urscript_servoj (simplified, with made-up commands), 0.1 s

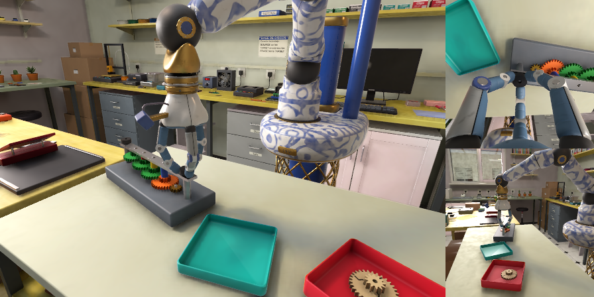R joints -23 49 -43 81 36 64 94, 599 -33 108, -1 0 -100, -51 -86 0, 21, tips 0 -18 147, 16 9 147, -15 10 146. Torso joints 566. Camera 945 296 327, -77 -53 -36, -57 82 1
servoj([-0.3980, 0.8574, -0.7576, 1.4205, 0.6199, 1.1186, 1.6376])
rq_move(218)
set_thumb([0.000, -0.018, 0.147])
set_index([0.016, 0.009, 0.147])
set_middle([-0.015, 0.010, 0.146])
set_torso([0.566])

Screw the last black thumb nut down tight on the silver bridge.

servoj([-0.4464, 0.8930, -0.8476, 1.4238, 0.6978, 1.1484, 2.0702])
rq_move(245)
set_thumb([0.000, -0.007, 0.142])
set_index([0.004, 0.001, 0.141])
set_middle([-0.005, 0.001, 0.140])
